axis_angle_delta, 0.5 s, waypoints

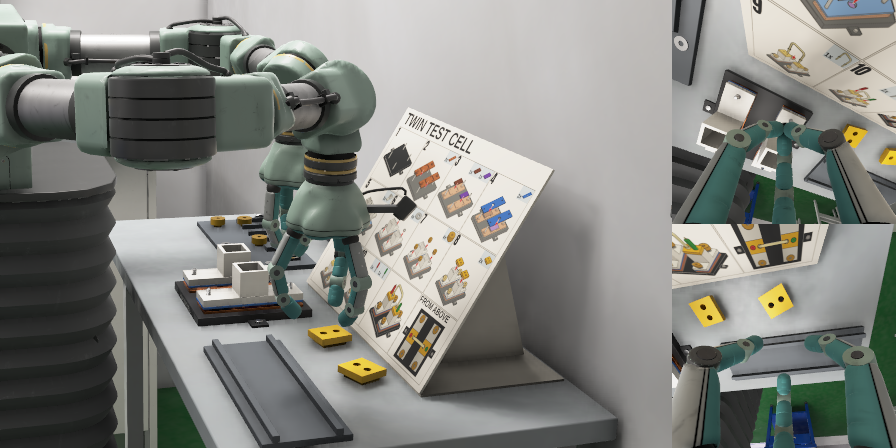R 411 -380 100, 0 1 -100, -61 -79 -1, 55, tips 0 -35 146, 31 17 147, -31 18 147. L 453 -109 89, 0 0 -100, 85 -53 0, 3, tips 0 8 146, 8 -5 147, -9 -5 147. Base. Camera 10 -1537 535, 32 91 -27, 95 -32 4

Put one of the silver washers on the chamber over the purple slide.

right position: 0.0 0.0 0.0; gripper: 5.5; thumb: 0.0 0.0 0.0; index: 0.0 0.0 0.0; middle: 0.0 0.0 0.0
left position: -0.5 -1.7 -1.1; rotation: -0.02 -0.01 1.00 14.4; gripper: 0.0; thumb: 0.0 -0.4 -0.2; index: -0.6 0.4 -0.3; middle: 0.6 0.3 -0.3
base: 0.0 0.0 0.0
